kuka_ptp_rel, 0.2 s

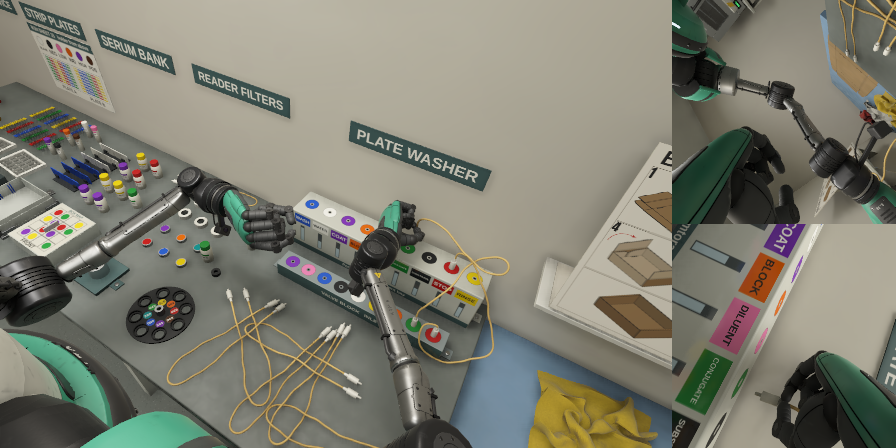R joints 53 36 -65 84 -15 -44 1, 692 -203 177, 75 -60 -28, 63 78 1, 0, tips 18 40 106, 19 55 109, 6 45 63, -10 43 56, -22 42 51. L joints 25 20 -23 98 114 -68 -162, 462 -37 279, 54 -84 10, 84 54 0, 6, tips 17 -32 106, 18 -62 108, 6 -44 74, -10 -40 66, -21 -39 59. Torso joints 352. Base. Camera 77 -306 754, 63 32 -70, 51 -86 7

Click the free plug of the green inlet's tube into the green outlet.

; hold
